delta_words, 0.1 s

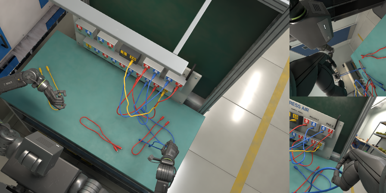R 287 1447 328, -12 91 40, 64 -24 73, 0, tips 15 30 90, 16 44 92, 5 38 53, -8 36 47, -18 35 43. L -202 1455 544, 91 41 8, -8 0 100, 24, tips 13 -14 91, 13 -65 91, 5 -37 62, -8 -34 56, -18 -32 50. Base. Camera 1710, 12 92 37, 99 -13 0

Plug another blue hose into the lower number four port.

R left 48 up 49 away 16 tipaway 6 ccw 12 tipright 2 open 1t502516491i504485489m500500500r500499500l500500500 L right 0t500500500i500500500m500500500r499500499l500500500 B500500500
